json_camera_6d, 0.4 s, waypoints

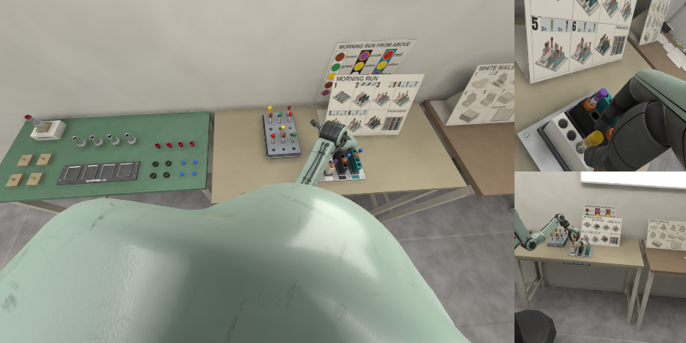R 347 -91 855, 0 43 90, 89 -41 20, 12, tips 19 34 149, 20 78 150, 8 53 86, -13 49 78. Base. Camera 853, 0 -43 -90
{"arm": {"position": [0.347, -0.091, 0.855], "rotation": [-0.450, -0.805, 0.387, 0.893, -0.405, 0.197], "gripper": 0.012, "thumb": [0.019, 0.034, 0.149], "index": [0.020, 0.078, 0.150], "middle": [0.008, 0.053, 0.086], "ring": [-0.013, 0.049, 0.078]}, "base": [0.000, 0.000, 0.000]}

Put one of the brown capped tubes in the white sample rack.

{"arm": {"position": [0.337, -0.117, 0.814], "rotation": [-0.458, -0.801, 0.384, 0.889, -0.413, 0.199], "gripper": 0.013, "thumb": [0.019, 0.034, 0.149], "index": [0.020, 0.078, 0.150], "middle": [0.008, 0.053, 0.089], "ring": [-0.013, 0.049, 0.079]}, "base": [0.000, 0.000, 0.000]}
